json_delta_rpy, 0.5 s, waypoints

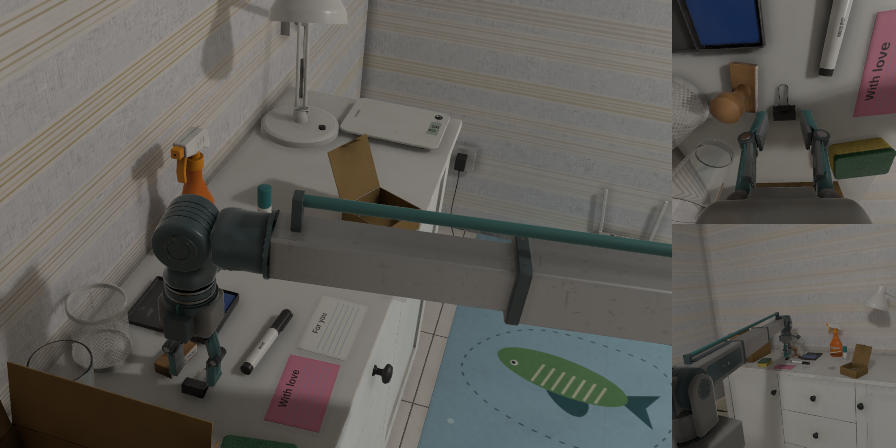R 1015 181 841, 0 0 -100, -100 0 0, 42. Camera 655 843 1619, 21 -79 -58, -95 -30 6

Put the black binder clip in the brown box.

{"arm": {"position": {"x": -0.4, "y": 0.2, "z": -25.5}, "rotation": {"roll": 0.0, "pitch": 0.0, "yaw": 0.5}, "grip": 0.22}}
